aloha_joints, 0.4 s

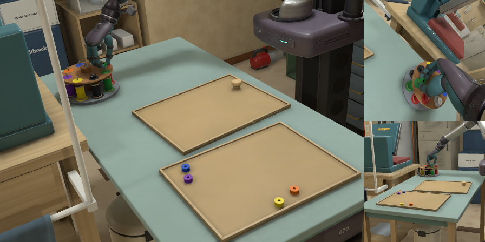R joints 58 58 40 76 -10 28 -45, 626 -270 895, 0 0 -100, 98 20 0, 14, tips 15 32 124, 24 60 125, 6 62 125, -10 43 56, -22 42 51. Torso joints 676. Base. Camera 1058 1156 1501, -38 -77 -51, -87 49 -10
[1.004, 1.007, 0.704, 1.332, -0.176, 0.495, -0.779, 0.14, 0.015, 0.032, 0.124, 0.024, 0.060, 0.125, 0.006, 0.062, 0.125, -0.010, 0.043, 0.056, -0.022, 0.042, 0.051, 0.676, 0.000, 0.000, 0.000]

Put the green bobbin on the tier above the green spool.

[1.005, 1.007, 0.704, 1.339, -0.176, 0.490, -0.779, 0.00, 0.016, 0.044, 0.120, 0.023, 0.053, 0.124, 0.006, 0.058, 0.123, -0.011, 0.043, 0.056, -0.021, 0.042, 0.051, 0.676, 0.000, 0.000, 0.000]
